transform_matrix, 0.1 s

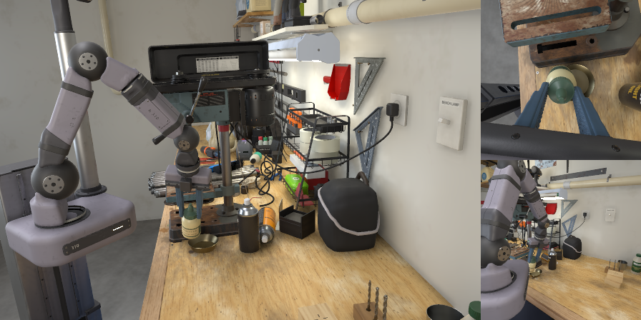R 159 342 1033, -27 20 -94, 83 54 -12, 44. Camera 981 -394 1497, -61 74 -27, 78 62 -5
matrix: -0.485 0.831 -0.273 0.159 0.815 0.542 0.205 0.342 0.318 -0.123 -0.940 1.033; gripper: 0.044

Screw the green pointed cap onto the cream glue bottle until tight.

matrix: -0.513 0.846 -0.145 0.170 0.841 0.529 0.111 0.362 0.171 -0.065 -0.983 1.032; gripper: 0.034
